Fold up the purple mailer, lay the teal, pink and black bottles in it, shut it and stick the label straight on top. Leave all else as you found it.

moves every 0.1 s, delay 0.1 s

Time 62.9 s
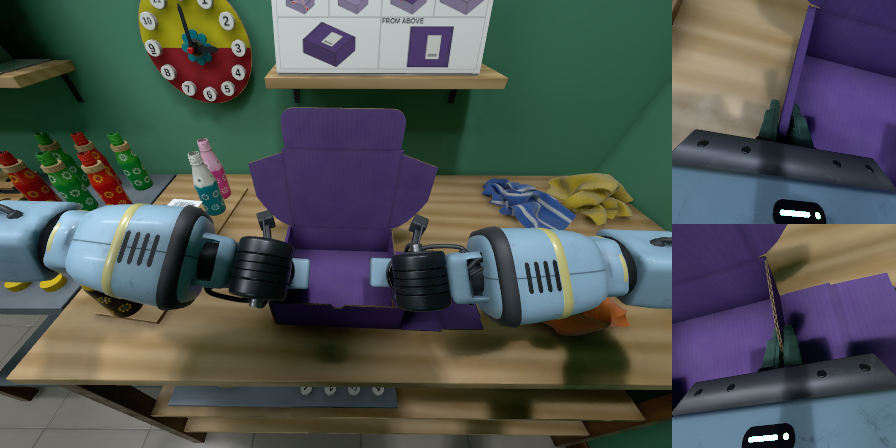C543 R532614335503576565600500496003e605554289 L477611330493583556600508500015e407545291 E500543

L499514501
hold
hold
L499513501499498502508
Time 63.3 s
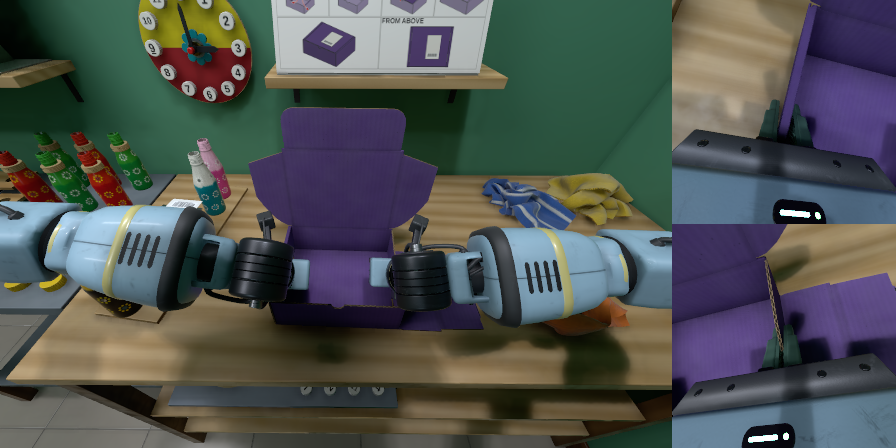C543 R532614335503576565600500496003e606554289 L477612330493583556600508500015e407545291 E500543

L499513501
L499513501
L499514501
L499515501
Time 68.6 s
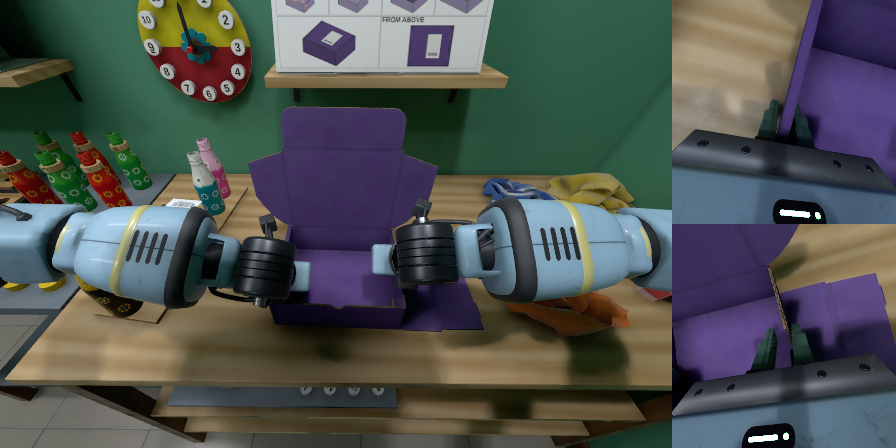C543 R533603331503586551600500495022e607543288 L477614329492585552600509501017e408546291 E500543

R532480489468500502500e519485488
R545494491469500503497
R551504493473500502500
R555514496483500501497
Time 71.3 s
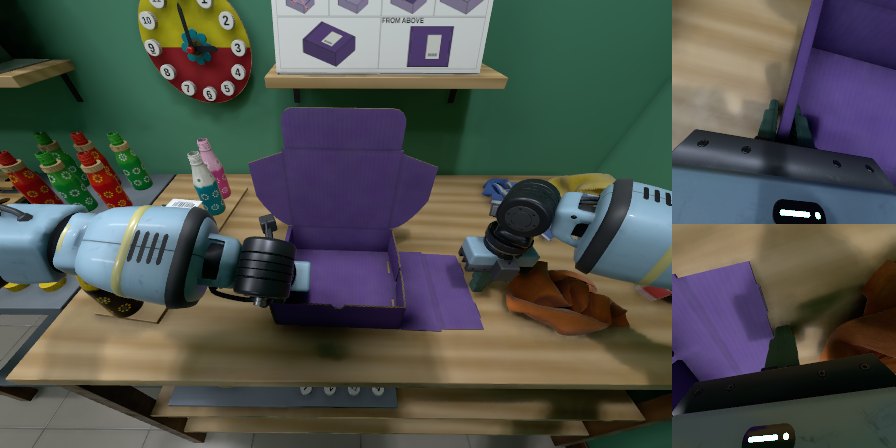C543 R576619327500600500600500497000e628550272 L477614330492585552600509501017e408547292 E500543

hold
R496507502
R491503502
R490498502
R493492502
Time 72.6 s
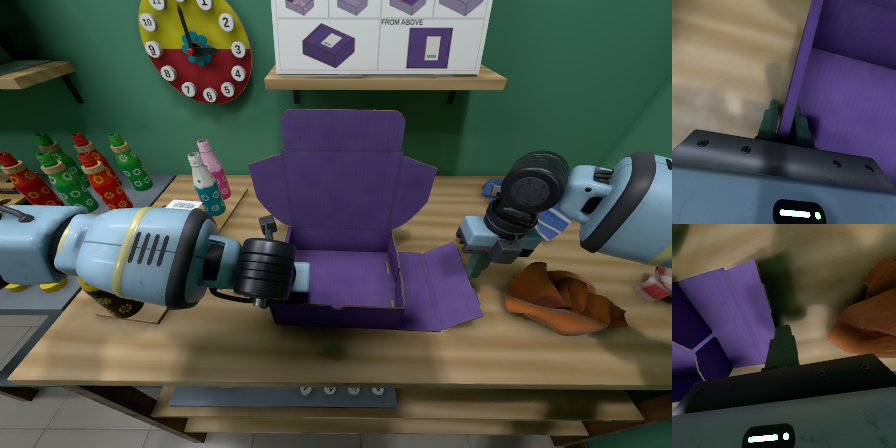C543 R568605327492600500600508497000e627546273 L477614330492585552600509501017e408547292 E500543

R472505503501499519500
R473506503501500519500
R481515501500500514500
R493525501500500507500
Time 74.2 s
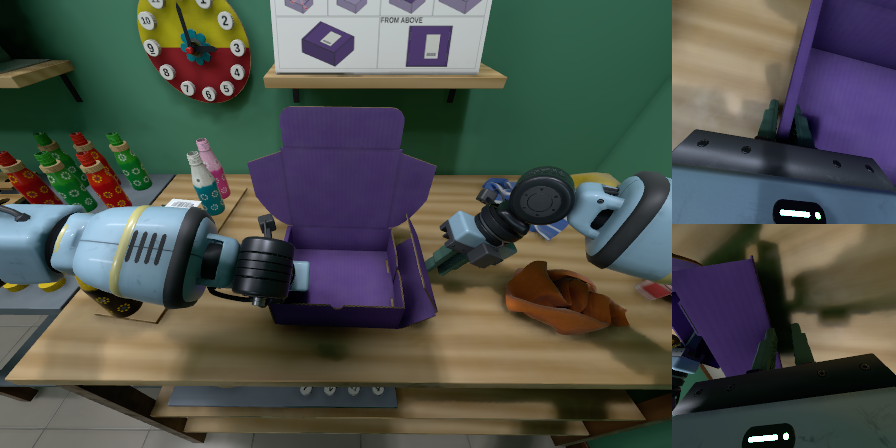C543 R548603328452587513588548503034e631553267 L477614330492585552600509501017e408546292 E500543

R482502504510498507500
R484500503507499503506
R484497503506499500500
R483493503505499499500
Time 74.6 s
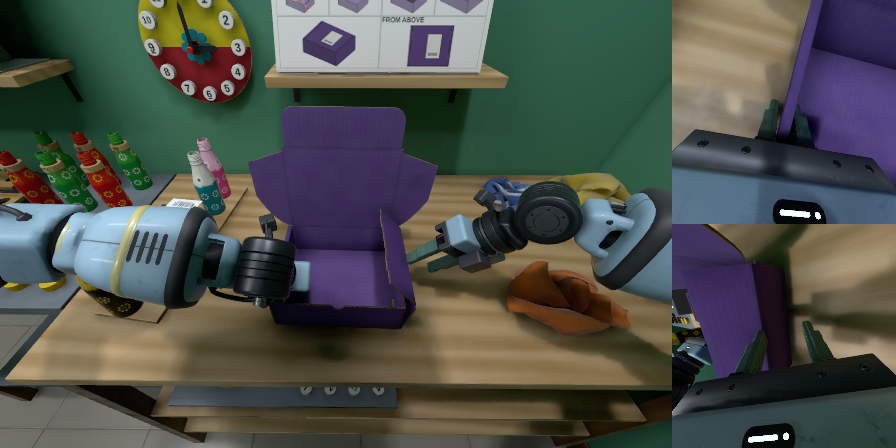C543 R540601329443579524582556512050e632555267 L477614329492585552600509501017e408546291 E500543

R482491503505499499500
R480492503505500500504e492495510
R478497503505500500500
R477502502504500499504
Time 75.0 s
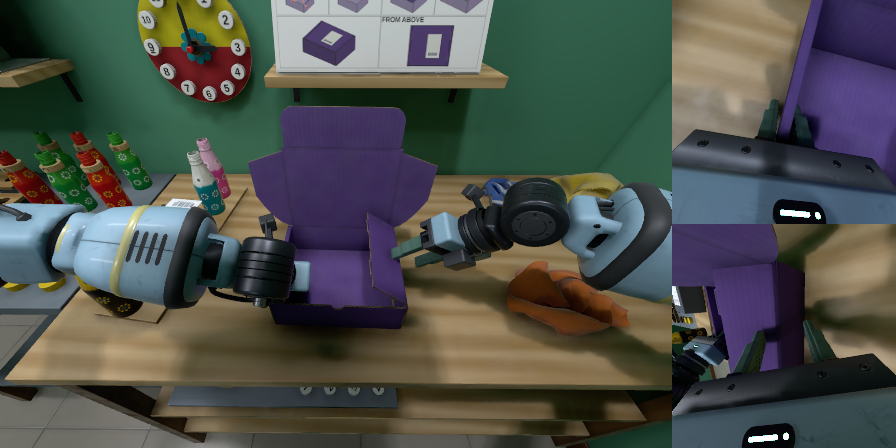C543 R534598329444577529582554516054e628554271 L477614329492585552600509501017e408546291 E500543

R484510501504502495500
R492515501504504490500
R497515501505506485500
R500515501505508482494
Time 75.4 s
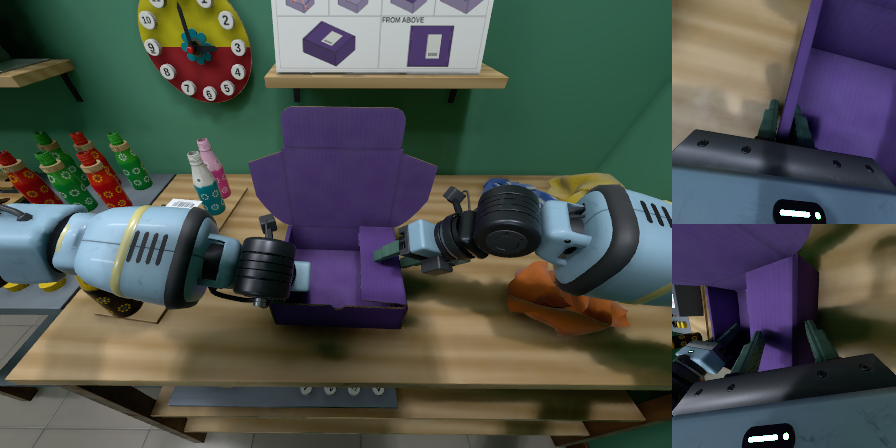C543 R528602329455581538589542516058e623554276 L477614329492585552600509501017e408546292 E500543

R501515500506510480500
R502516500507511479491
R503515500508511479500e469498522
R503515499506511481496e467498521
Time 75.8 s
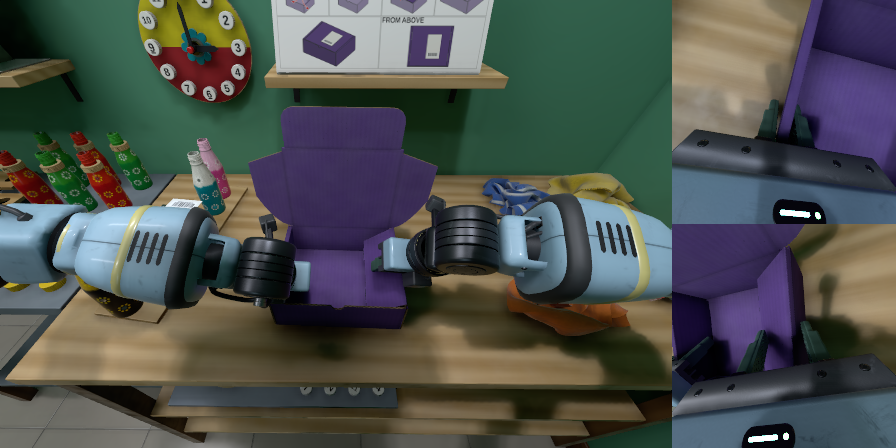C543 R528606328482585550598517506046e611554285 L477614329492585552600509501017e408546292 E500543

R506513500503511482500e468499518
R508512500500510484490e472500514
R511509501499507490480
R510509501499503495477
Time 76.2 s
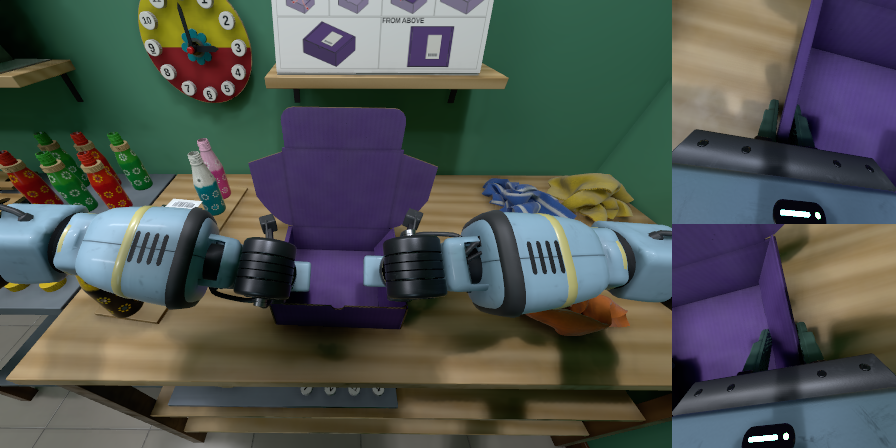C543 R531611328511583554599492492031e602553290 L477614330492585552600509501017e408547292 E500543

R508510501
R505512502
R504517502
R503522502
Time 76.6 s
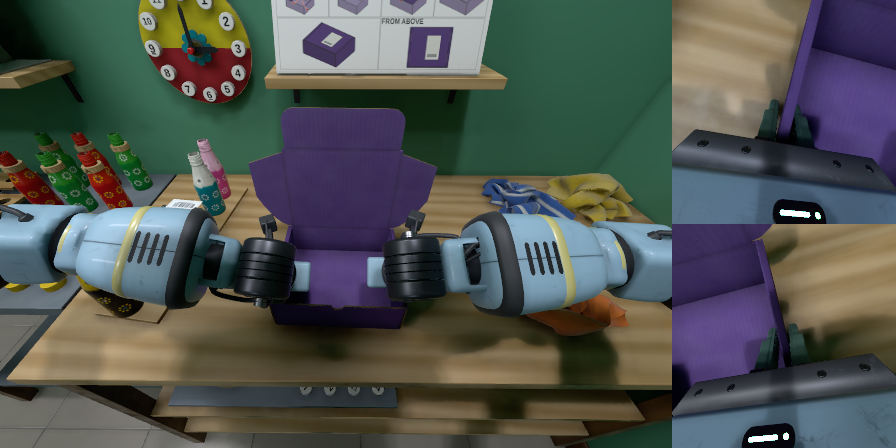C543 R533611328511583555599492492015e603554290 L477614330492585552600509501017e408547292 E500543

R503522501
R502519501499502497505
hold
hold
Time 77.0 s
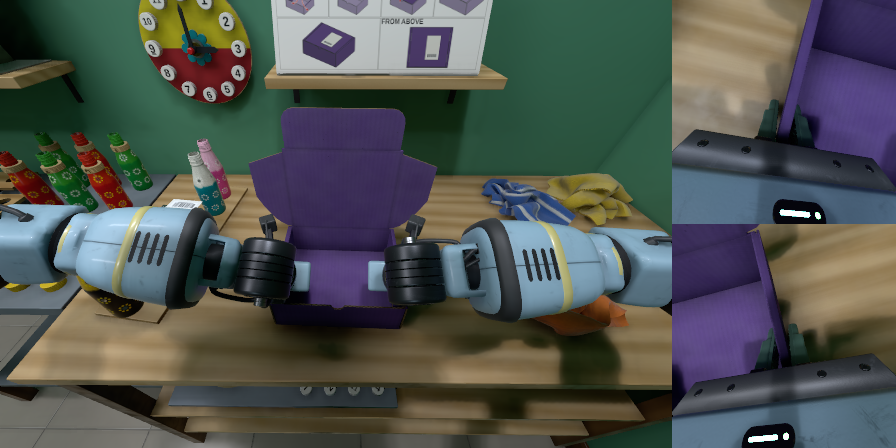C543 R533613328511583555599492492015e603555290 L477614330492585552600509501017e408547292 E500543

hold
hold
R502516501499502497508
R502518501
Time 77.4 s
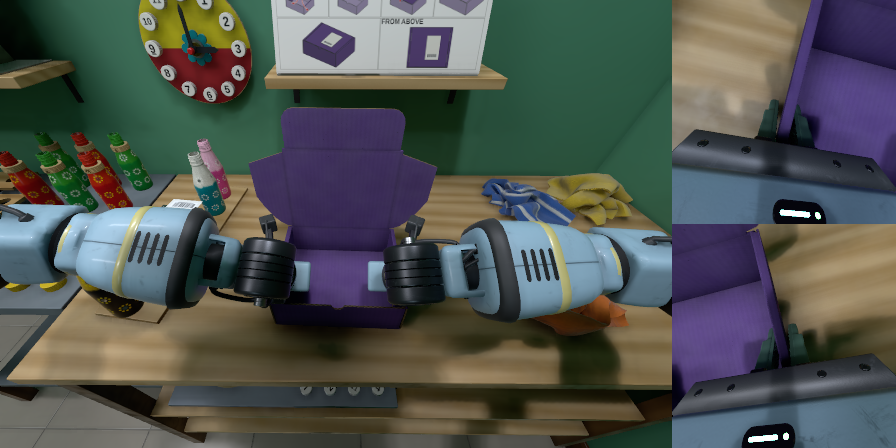C543 R533613328511583555599492492015e603555290 L477614330492585552600509501017e408547292 E500543

R502519502
R502520502500502498508
R502520502500502498500
hold
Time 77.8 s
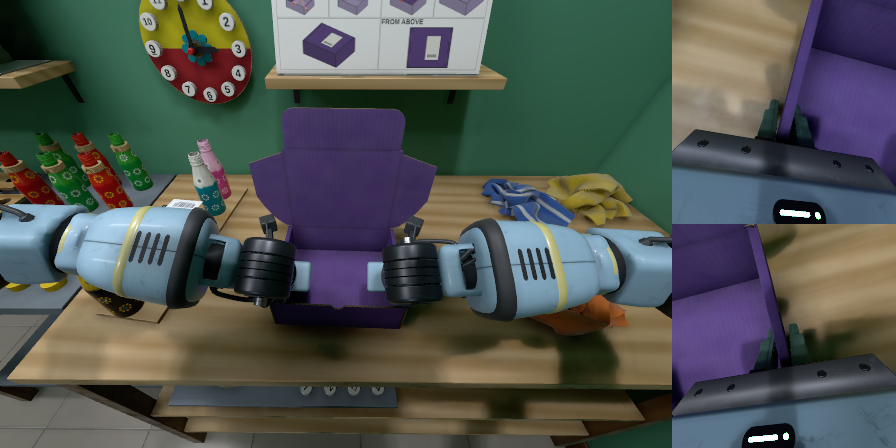C543 R533615328512584553599491492017e603556290 L477614330492585552600509501017e408547292 E500543

R501518503501501498508
hold
R501517503502501498500
hold
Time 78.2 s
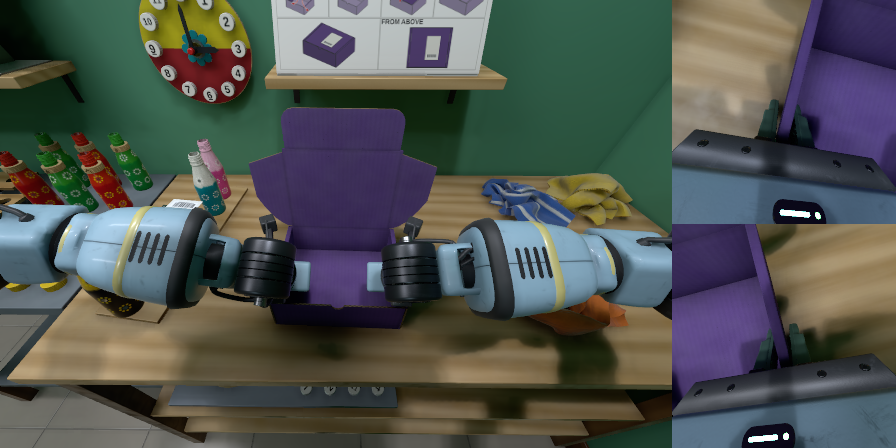C543 R533615328512585552599491492017e603556290 L477614330492585552600509501017e408547292 E500543

R501518503
R501520503
R501523503
hold
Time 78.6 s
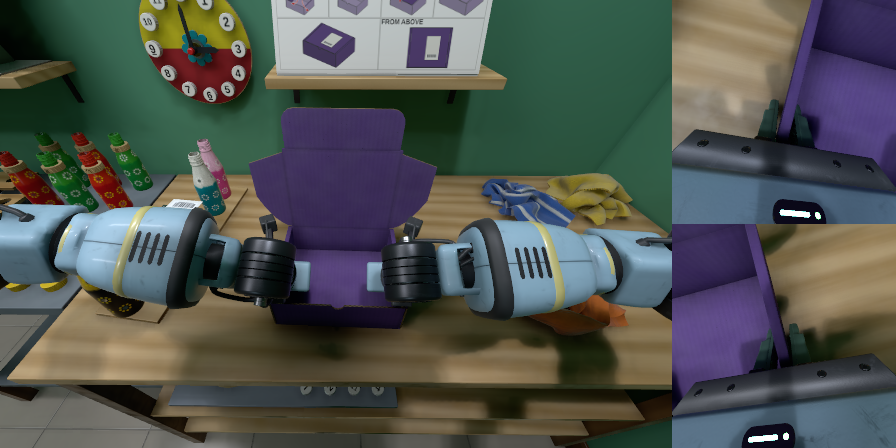C543 R533615328512585551599491492017e603556290 L477614330492585552600509501017e408547292 E500543

hold
hold
hold
hold
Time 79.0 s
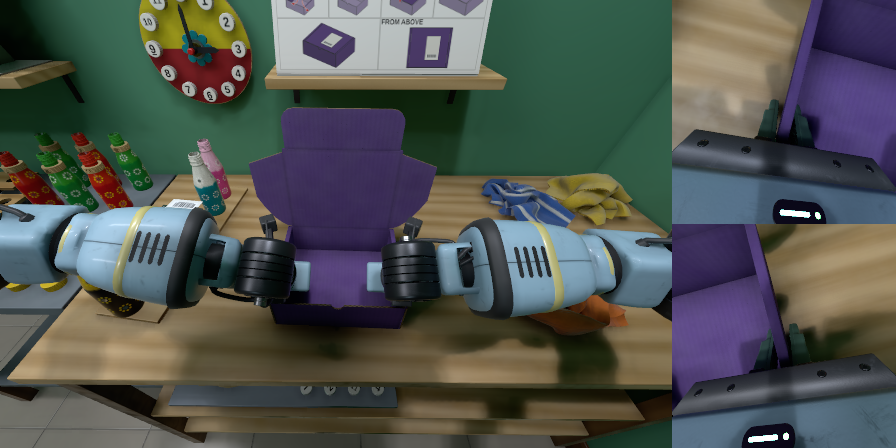C543 R533616328512585551599491492017e603556290 L477614330492585552600509501017e408547292 E500543

hold
hold
R499510505505499500505e500503500 L502505504504500499505
R498500505505498503511e503496499 L504497505503501496511
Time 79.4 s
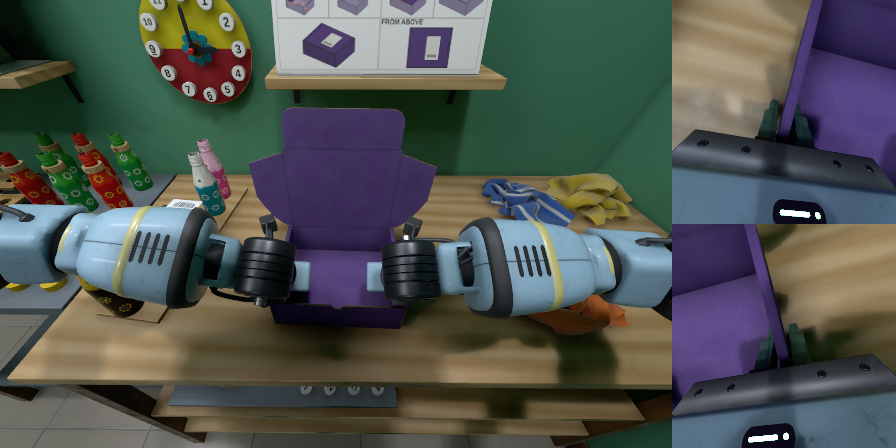C543 R533615327510586551599493492019e603555289 L477614329493585552600507502016e408546291 E500543

R497495505505496505500e509497496 L504492506503503494500
R499489504504495506504 L502487504504504494509
R500475502 L501473501503503496500
R500460500502499502504 L500459500501501498504
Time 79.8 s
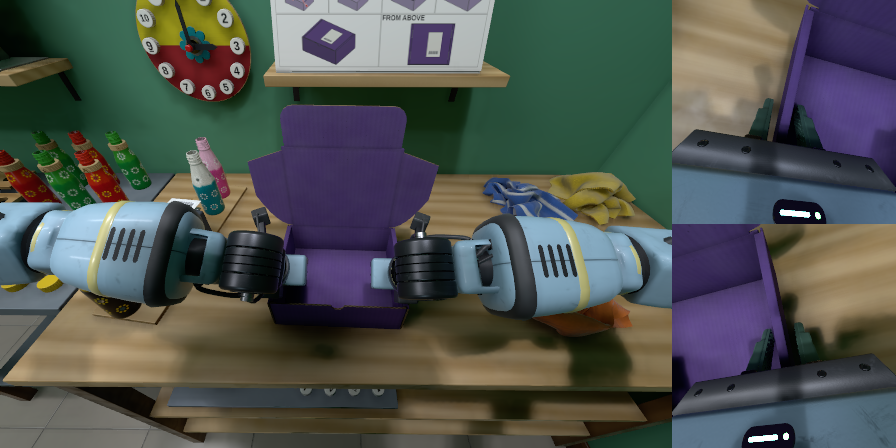C544 R533609327502584554600499497030e607552287 L478607330501584554600500497031e403543288 E500543

R500451500501499501500e504473499 L498449501
R501449502499497500500e505469498 L493448502500498501516
R507457509497487497500 L475457507501491502500
R514471515495477495504 L456471512501483502515
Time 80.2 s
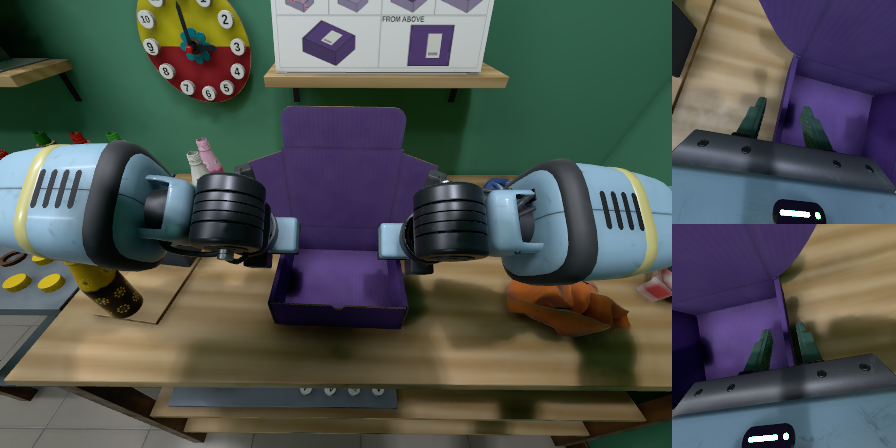C544 R535588330497585552599497510038e611541285 L470585332495583555600501506057e399533286 E500543

R517482519494471494500 L446482518502480503500e479490485
R518488519493469493500 L445488522503481503506e482492486
R518490518493468493500 L449495530505483503500
R518489518494468493504 L455499539507486503500
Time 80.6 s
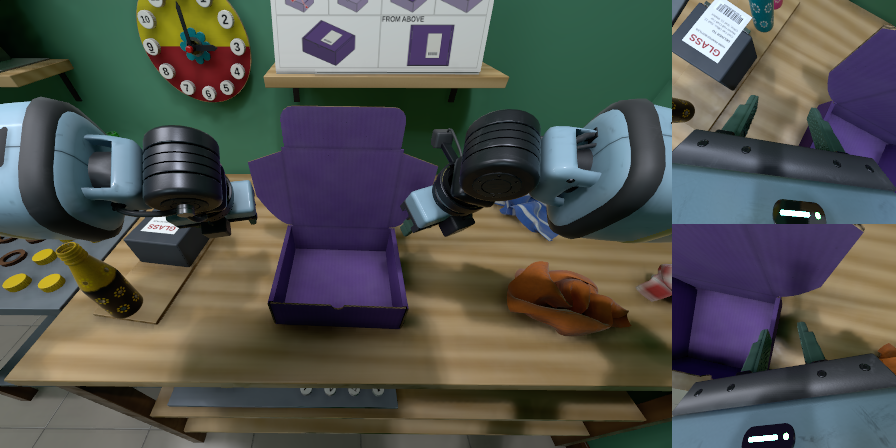C544 R541582337486590541587492548038e618537280 L450580341479580556595503530070e391530280 E500543

R518490518494468493500 L461506546508490503500
R518490517493469493500 L467508549510493503500
R519490517493469493500 L470510551510495503500
R519490517494468493504 L472510550510495503500
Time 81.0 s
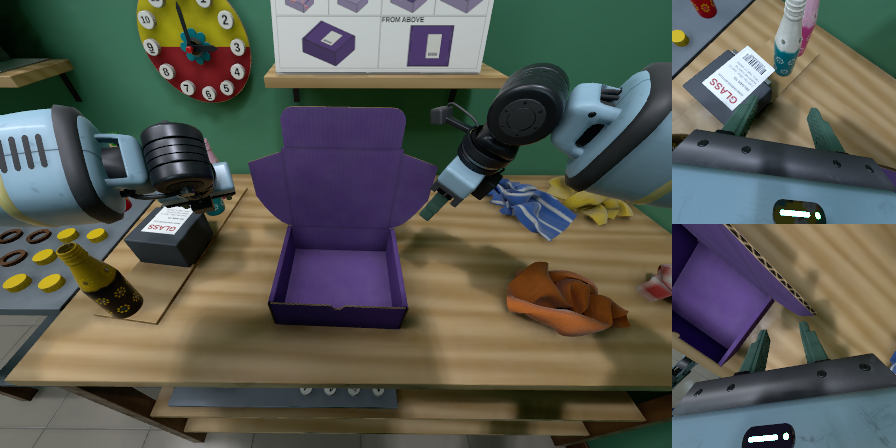C544 R549578345480595523555491583042e617536280 L435583362469572562590503543070e392534281 E500543

R519490517494469493500e485491510 L476509544509496502500
R518490516495473494500 L481507535508497502500
R511493510497483496500 L490504520
hold
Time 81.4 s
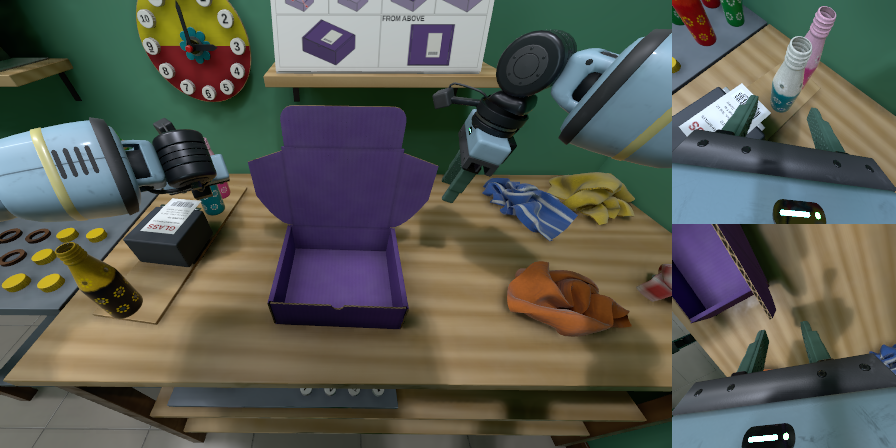C544 R556573351482598509521495598046e611533284 L426585376463565567588500548070e395538283 E500543

R501501500
L501501500
L499503502
L496511511
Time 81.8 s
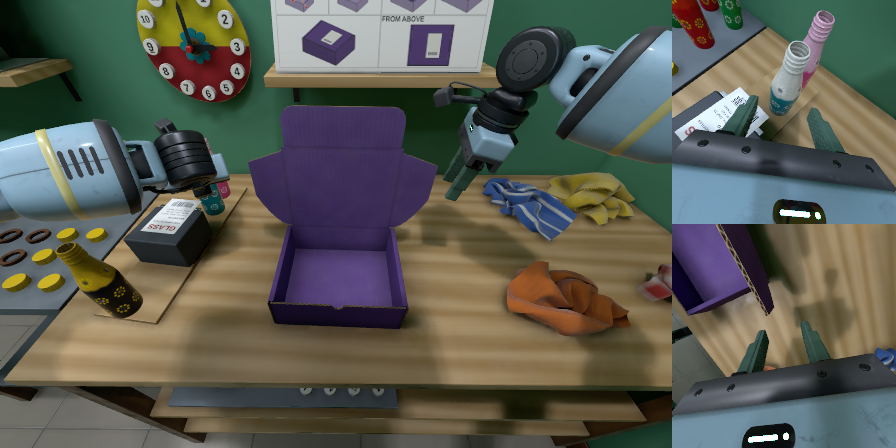C544 R556573351482598509520495598046e611533284 L426586377464564567588500547070e395538284 E500543

L492520521
L489525526e514511509
L487525526
L489520522
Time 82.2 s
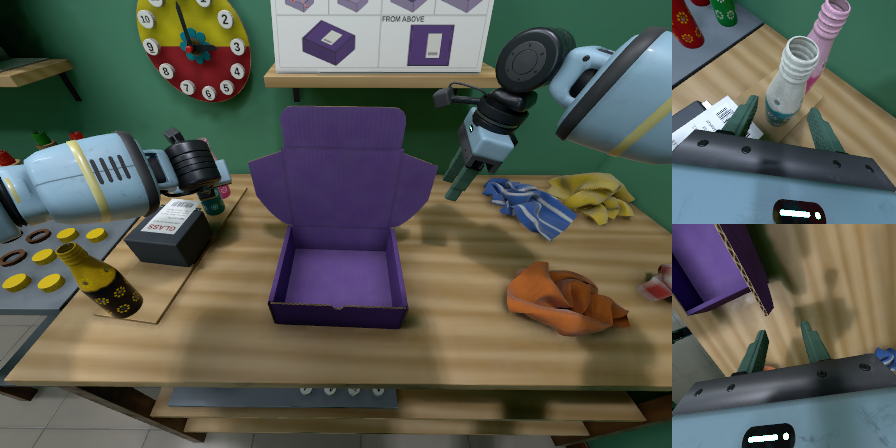C544 R556574351482598509520495598046e611533284 L422595387464564567588500547070e400543287 E500543

L492517516
L495508509
L499503503
hold
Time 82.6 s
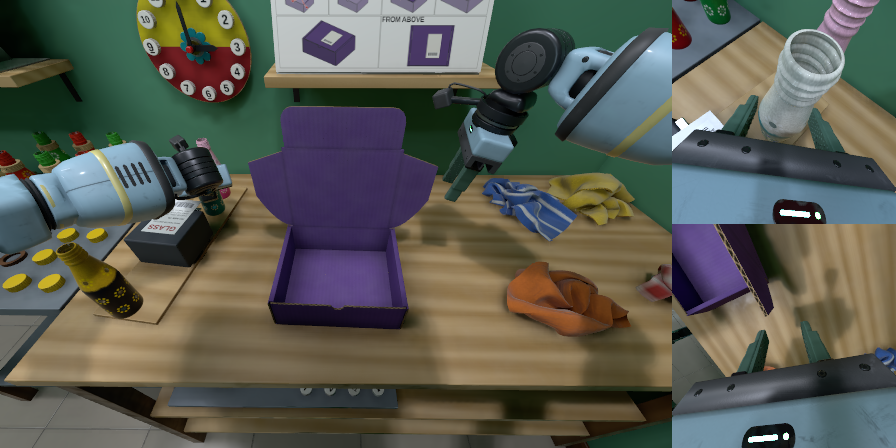C544 R556574351482598509520495598046e611533284 L420600391464564567588500547070e403546289 E500543

L500500500501500500493
L500500500
L500500500500500500493
hold
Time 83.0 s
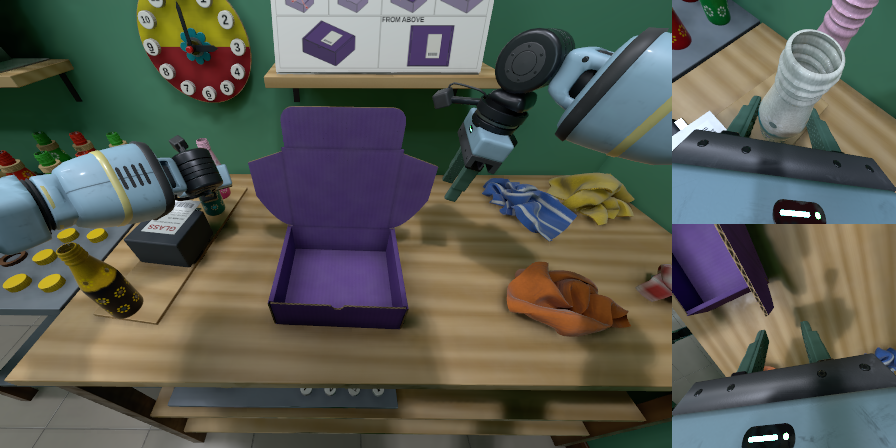C544 R556574351482598509520495598046e611533284 L420600391464564568588500547056e403546289 E500543

L500500500500500500493
hold
hold
hold
L500500500500500500493
L500500500500500500504
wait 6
L500499499
hold
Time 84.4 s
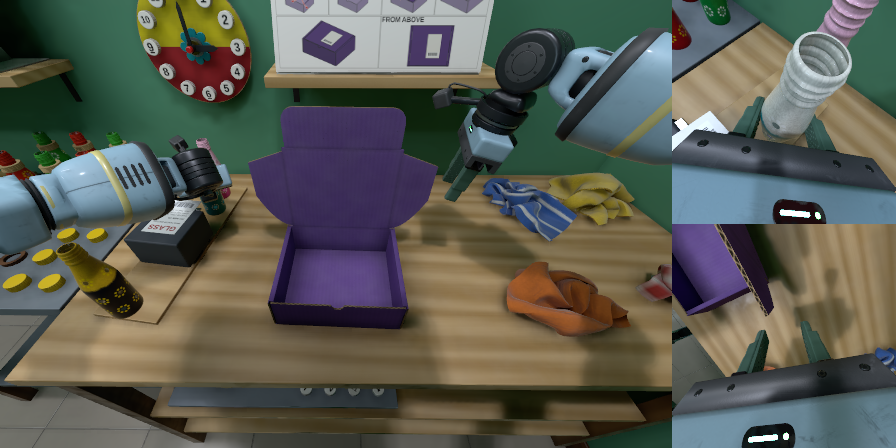C544 R556574351482598509520495598046e611533284 L420600391464564568588500547054e403546289 E500543

L500499499
hold
hold
L501491499
L504482498
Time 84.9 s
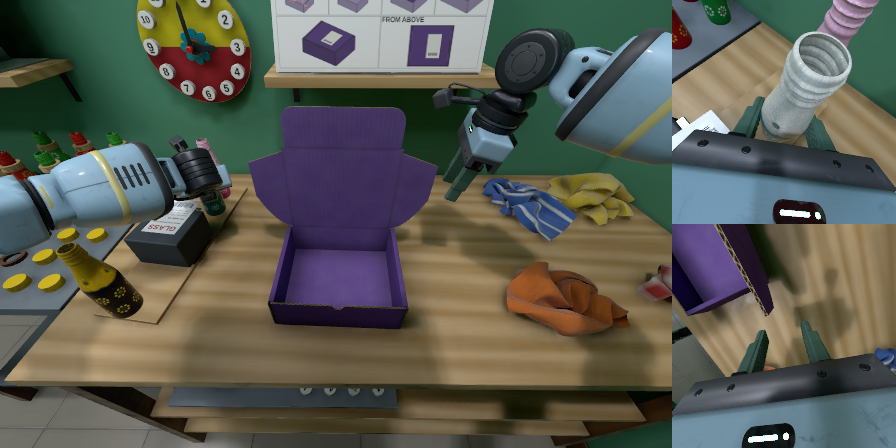C544 R556574351482598509520495598046e611533284 L420598391464564568588500547054e403545288 E500543

L513470496
L523463491499500499500
L529461481497501499500
L530464470495503499500
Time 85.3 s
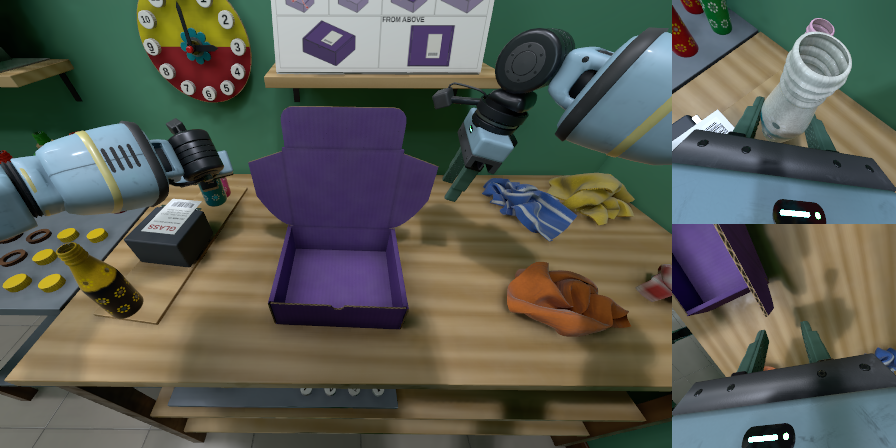C544 R556574351482598509520495598046e611533284 L426586388464565567588499547054e402538288 E500543

L526476458491505498500
L524486447487507497500
L521494441485508496500
L520497438484508496500e481489485
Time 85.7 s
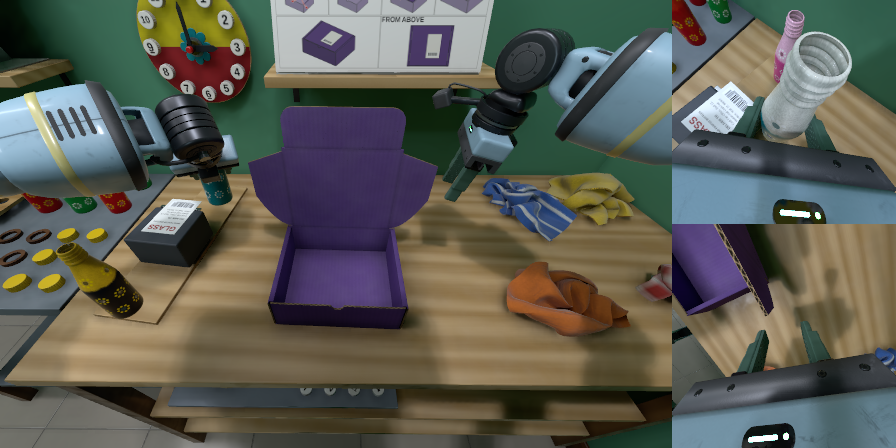C544 R556574351482598509520495598046e611533284 L438577368472575560592503539054e395531283 E500543

L522499439484508496500e485489487
L527499441484509496500
L538500450484509497500
L548502459484508497500
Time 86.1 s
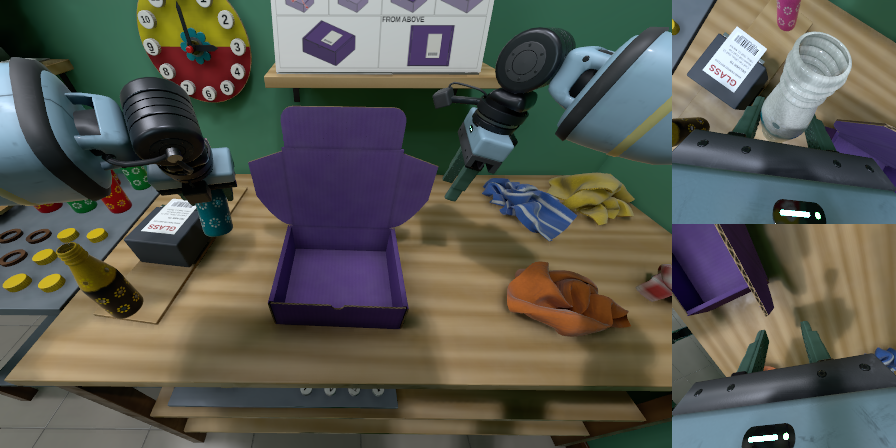C544 R556574351482598509520495598046e611533284 L448576343484588545596505526054e392527280 E500543

L557504473486507497500
L562505483487507497500e541497523
L563505489488506497500e548497523
L563504491489506497500
